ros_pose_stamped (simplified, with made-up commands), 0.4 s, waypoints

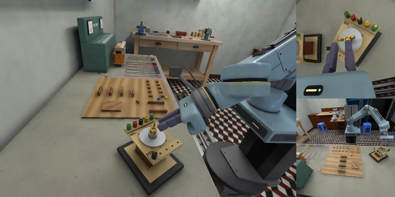R 729 373 152, 76 -7 -64, -24 -95 -19, 17. Base. Camera 807 643 377, -11 -85 -51, -99 7 9
pose: {position: {x: 0.7289, y: 0.3726, z: 0.1516}, orientation: {x: -0.893, y: 0.152, z: -0.422, w: 0.035}}
gripper: {position: 0.0170}
base: {forward: 0.0000, left: 0.0000, turn_left: 0.000}

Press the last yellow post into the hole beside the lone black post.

pose: {position: {x: 0.6952, y: 0.2606, z: 0.1576}, orientation: {x: -0.898, y: 0.323, z: -0.287, w: 0.075}}
gripper: {position: 0.0256}
base: {forward: 0.0000, left: -0.0002, turn_left: 0.000}
